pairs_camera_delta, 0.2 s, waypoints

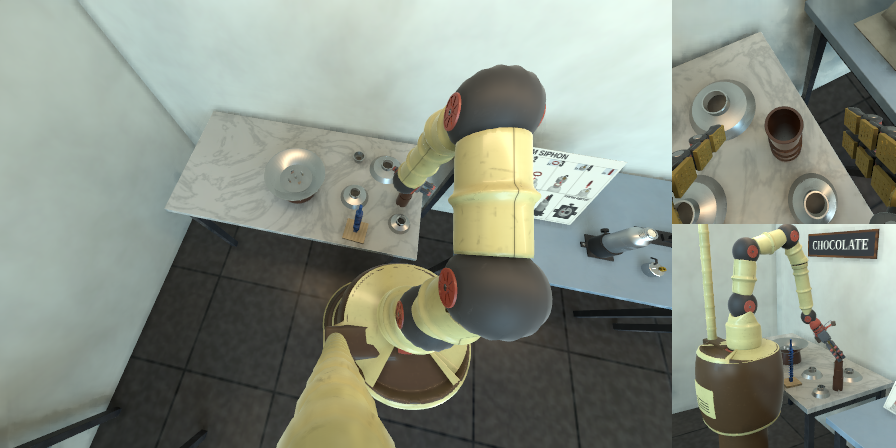R 315 -180 991, 37 -18 91, 80 57 -22, 127. Camera 1068, 0 -36 -93

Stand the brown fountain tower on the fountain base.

position x=+2 y=+0 z=+2 rotation rx=-0.1 ry=+0.0 rz=+0.0 grip=-40
